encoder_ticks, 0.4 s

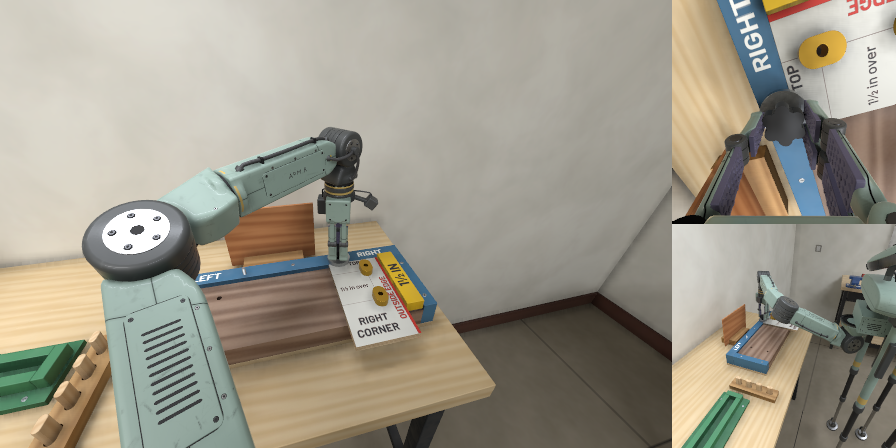R joints -24 114 87 84 -113 -95 -130, 743 -193 108, 1 0 -100, -93 36 -1, 39. Torso joints 560. Base. Camera 242 -27 493, 82 -26 -52, -30 -95 0
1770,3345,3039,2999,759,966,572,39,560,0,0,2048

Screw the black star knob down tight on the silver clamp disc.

1775,3301,2992,2997,802,922,983,30,560,0,0,2048
